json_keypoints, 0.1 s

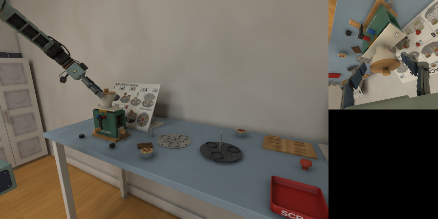R 550 13 243, 47 -44 -77, 69 72 0, 105. Base. Camera -81 -690 373, 86 45 -25, 46 -89 -2
{"arm": {"points": [494.1, 66.5, 334.9, 506.7, -32.0, 242.8, 593.2, 58.7, 242.9]}, "base": [0.0, 0.0, 0.000]}

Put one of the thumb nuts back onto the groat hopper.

{"arm": {"points": [472.0, 85.5, 357.4, 484.1, -10.8, 264.0, 568.5, 77.7, 263.7]}, "base": [0.0, -0.2, 0.000]}
